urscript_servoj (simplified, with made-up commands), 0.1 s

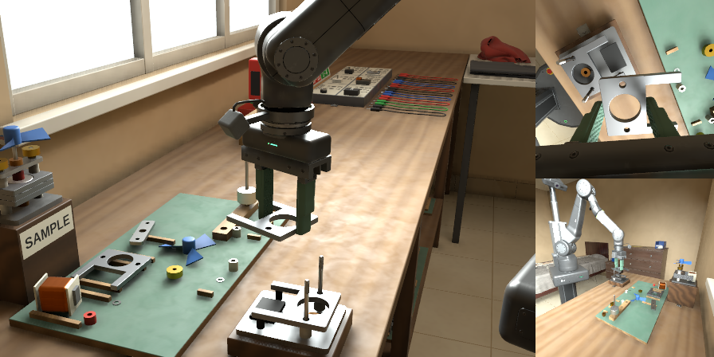R joints -44 35 98 0 47 -45, 422 255 148, 1 0 -100, 100 -1 1, 53. Torso joints 491. Base. Camera -18 809 466, 61 -72 -35, -76 -65 0
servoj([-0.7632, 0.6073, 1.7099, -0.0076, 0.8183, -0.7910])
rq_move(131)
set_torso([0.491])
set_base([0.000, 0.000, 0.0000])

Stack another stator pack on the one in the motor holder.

servoj([-0.8765, 0.5700, 1.7823, -0.0003, 0.7880, -0.9262])
rq_move(154)
